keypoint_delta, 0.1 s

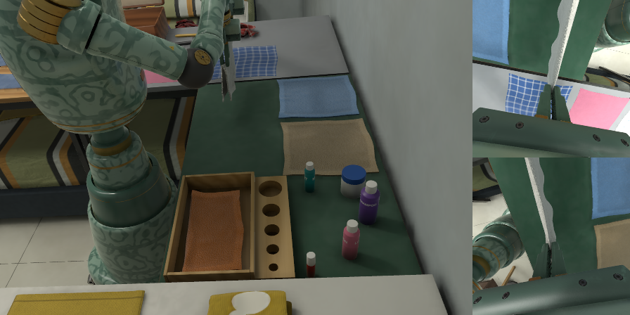R -94 573 1162, 0 100 1, 100 0 -5, 4. L -82 575 1363, -2 100 0, -100 -2 6, 4. Base. Camera 1537, -7 63 78, 99 10 0

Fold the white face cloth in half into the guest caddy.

R500500501504500498495500498 L500500500505501500496500501 B500500500
